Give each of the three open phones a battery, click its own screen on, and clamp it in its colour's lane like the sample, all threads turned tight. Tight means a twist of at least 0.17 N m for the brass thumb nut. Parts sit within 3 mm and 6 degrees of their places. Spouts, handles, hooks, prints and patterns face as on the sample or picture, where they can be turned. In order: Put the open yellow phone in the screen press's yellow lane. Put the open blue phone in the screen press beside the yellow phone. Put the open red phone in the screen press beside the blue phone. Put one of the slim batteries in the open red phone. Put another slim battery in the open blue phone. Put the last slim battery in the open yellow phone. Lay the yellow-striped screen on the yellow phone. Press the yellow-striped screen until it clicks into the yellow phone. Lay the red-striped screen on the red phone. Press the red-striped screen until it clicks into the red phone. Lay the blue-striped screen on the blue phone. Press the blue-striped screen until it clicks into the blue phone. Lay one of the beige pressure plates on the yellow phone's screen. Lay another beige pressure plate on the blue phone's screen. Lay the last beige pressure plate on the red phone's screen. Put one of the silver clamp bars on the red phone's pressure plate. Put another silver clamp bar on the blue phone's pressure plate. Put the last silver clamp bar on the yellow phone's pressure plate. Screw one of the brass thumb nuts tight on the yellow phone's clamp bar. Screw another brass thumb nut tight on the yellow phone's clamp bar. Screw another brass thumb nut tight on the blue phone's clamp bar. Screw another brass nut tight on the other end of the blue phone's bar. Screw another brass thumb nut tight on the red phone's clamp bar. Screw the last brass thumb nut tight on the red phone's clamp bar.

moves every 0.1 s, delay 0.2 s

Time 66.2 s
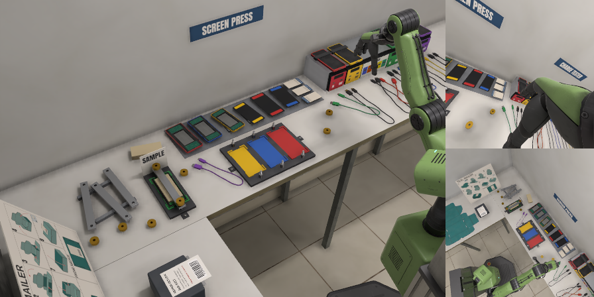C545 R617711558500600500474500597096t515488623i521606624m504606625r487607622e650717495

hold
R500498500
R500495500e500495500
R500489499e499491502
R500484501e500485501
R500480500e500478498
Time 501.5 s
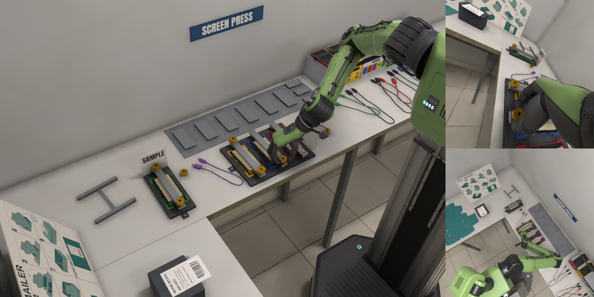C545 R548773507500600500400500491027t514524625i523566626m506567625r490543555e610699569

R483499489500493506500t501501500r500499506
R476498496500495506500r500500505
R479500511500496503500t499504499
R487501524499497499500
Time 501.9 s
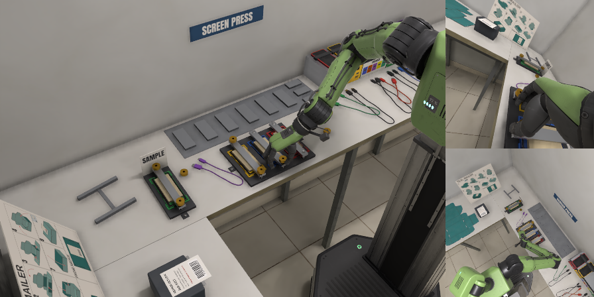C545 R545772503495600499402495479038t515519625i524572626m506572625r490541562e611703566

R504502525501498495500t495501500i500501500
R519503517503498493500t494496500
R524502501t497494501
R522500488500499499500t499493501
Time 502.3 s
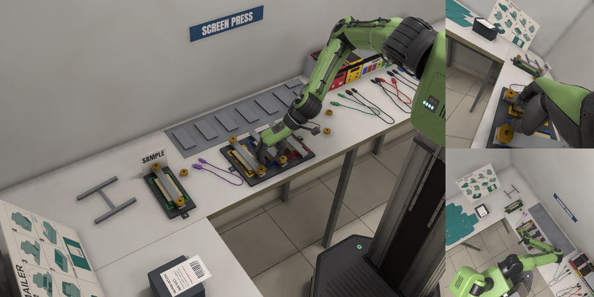C545 R538772509494600499404494473030t516527623i524573626m506572625r490541566e601690572

R511498479498500502500t502494501
R498498477498501504500t505498501
R484499484499503505500
R475500494500504505500t504505500
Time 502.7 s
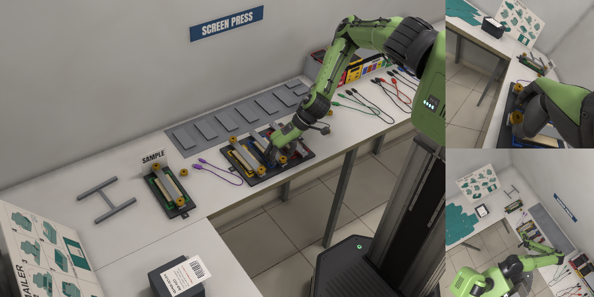C545 R547772506497600500404497472040t510518624i524573626m506572625r490541566e607694571

R478500512500501502500t501507499
R487501525499498499500t499507499
R503503526501498495500t495503499i500501500
R519503518503498493500t494498500
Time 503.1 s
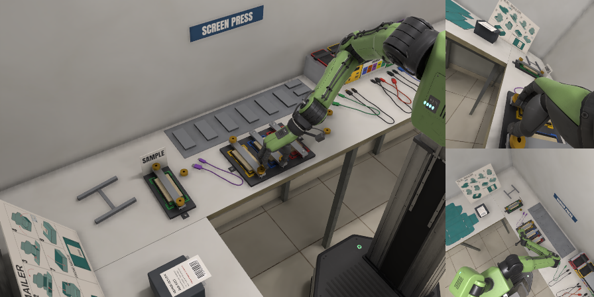C545 R539772503491600498404490475037t521520625i524571626m506572625r490541566e607700568

R525502502t495493501
R522500488501499499500t498491502
R511498479499500502500t502493501
R498498477498501504500t505497501
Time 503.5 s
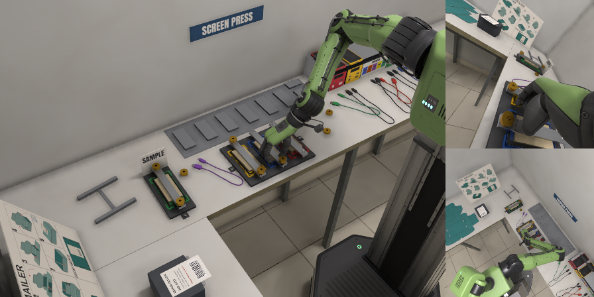C545 R544773510498600501404498472031t512526623i524572626m506572625r490541566e601688573

R484499483498503505500t506501500
R475499494500504505500t504505500
R478500512500501502500t501507499
R488501525499498499500t498507499
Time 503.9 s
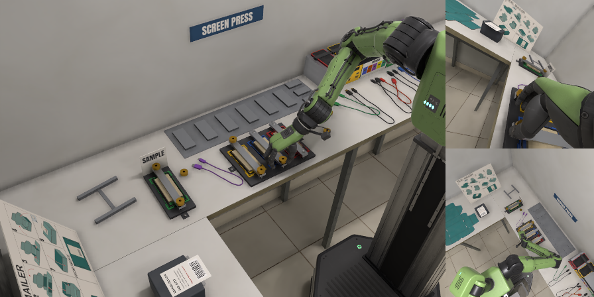C545 R545772503494600499404494473043t514515625i524572626m506572625r490541566e611702567

R504502525501498495500t495503499
R519503517503498493500t494498500
R524502501502498495500t496494501
R523500489t499492502
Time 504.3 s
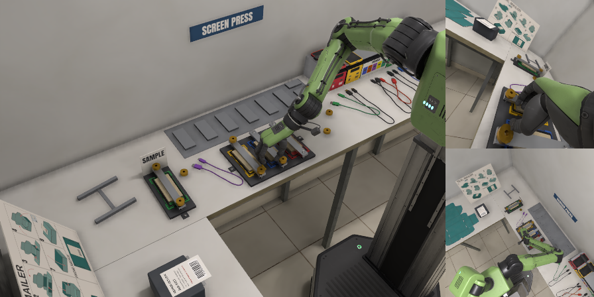C545 R538772508493600499404492473031t519526623i524572626m506572625r490541566e601691572

R515499489t502493502
R505499495t505497501
Rt503500500
Rt502502500
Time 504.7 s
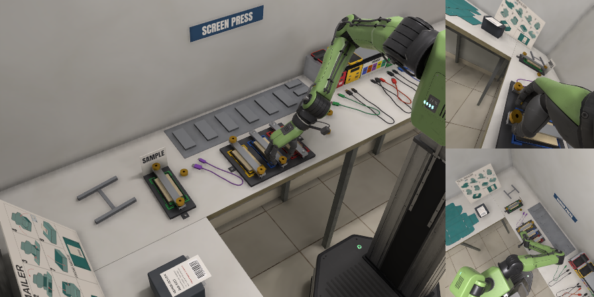C545 R547773508498600500404498471037t512520625i524572626m506572625r490541566e605692572

hold
R501500500500499500500
hold
hold
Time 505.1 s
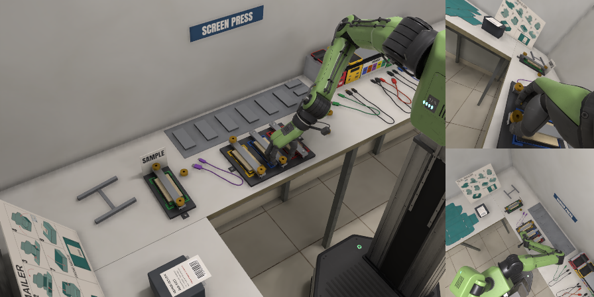C545 R547773507498600500404498471037t515520625i524572626m506572625r490541566e605692572

R497499490499501502500t500501500i500499500m500499500
R493499480498501505500
R483498483499501506500t500504499
R474498495500502505500t500506499
